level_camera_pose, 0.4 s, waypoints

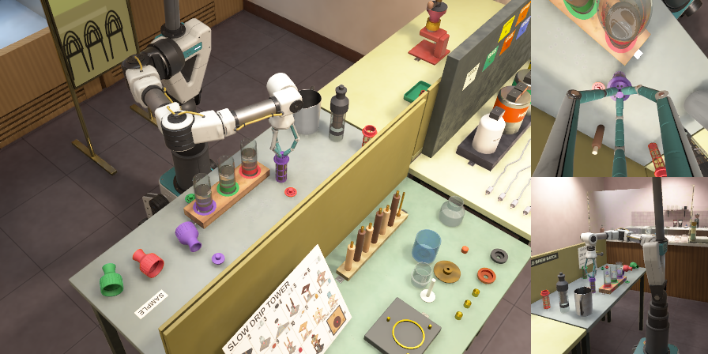R 43 1413 1431, 1 100 0, 54 -1 84, 8, tips 0 -10 199, 9 5 199, -9 6 199. Base. Camera 1546, -1 73 68, 100 1 0
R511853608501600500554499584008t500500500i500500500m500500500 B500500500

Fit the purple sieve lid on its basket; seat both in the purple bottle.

R507840603501600500556500583000t500514496i484490493m518489493
